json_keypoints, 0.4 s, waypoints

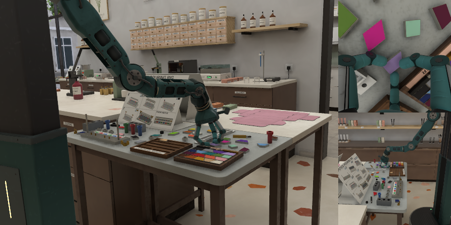R 495 -306 7, -11 -29 -95, -98 -14 15, 27, tips 0 -25 136, 16 9 133, -20 12 136. Base. Camera -617 -717 362, 86 47 -18, 47 -88 -5
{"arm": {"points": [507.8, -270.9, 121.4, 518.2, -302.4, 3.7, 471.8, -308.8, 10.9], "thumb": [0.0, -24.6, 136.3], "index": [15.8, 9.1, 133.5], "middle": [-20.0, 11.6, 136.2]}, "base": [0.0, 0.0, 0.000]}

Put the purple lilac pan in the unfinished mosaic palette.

{"arm": {"points": [482.6, -222.8, 154.1, 485.3, -255.5, 37.7, 456.9, -260.6, 42.2], "thumb": [0.0, -18.1, 133.2], "index": [12.3, 7.3, 131.9], "middle": [-11.6, 7.1, 131.9]}}
